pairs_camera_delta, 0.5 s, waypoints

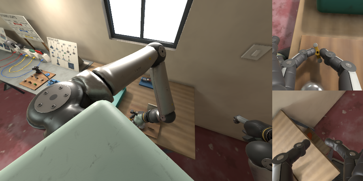R 499 173 429, 38 16 91, 45 83 -34, 30, tips 0 -25 145, 23 103 129, 0 23 147, -23 98 133. L -39 210 663, -64 30 71, 33 -72 61, 6, tips 0 13 145, 23 -82 143, 0 -11 146, -23 -84 143. Base. Head 42 52. Camera 701, 0 -61 -79

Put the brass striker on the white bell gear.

R: position x=+0 y=+0 z=+0 rotation rx=-0.1 ry=+0.1 rz=+0.0 grip=-1 thumb thumb_x=+0 thumb_y=+1 thumb_z=+0 index index_x=+0 index_y=+0 index_z=+0 middle middle_x=+0 middle_y=-1 middle_z=+0 ring ring_x=+0 ring_y=+4 ring_z=-4 | L: position x=+4 y=-22 z=-11 rotation rx=+0.5 ry=+0.3 rz=+0.3 grip=-6 thumb thumb_x=+0 thumb_y=-9 thumb_z=-3 index index_x=+0 index_y=+4 index_z=+2 middle middle_x=+0 middle_y=+13 middle_z=-5 ring ring_x=+0 ring_y=-4 ring_z=-3 | base forward=+0 left=+1 turn_left=+0.0 | head pan=-0.1 tilt=+0.0
